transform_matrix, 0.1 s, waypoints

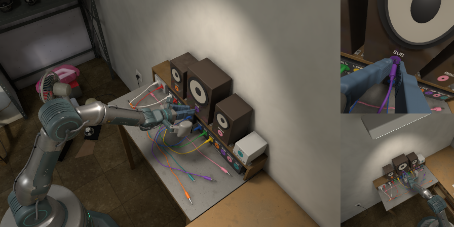R 761 233 166, 91 19 -38, 26 -96 14, 12. Base. Camera 456 -517 1167, 16 60 -78, 95 -30 -3
matrix: 0.334 0.262 0.906 0.761 0.223 -0.955 0.194 0.233 0.916 0.137 -0.377 0.166; gripper: 0.012
base: 0.000 0.000 0.000

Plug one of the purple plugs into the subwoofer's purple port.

matrix: 0.334 0.262 0.906 0.783 0.223 -0.955 0.194 0.240 0.916 0.137 -0.377 0.167; gripper: 0.000
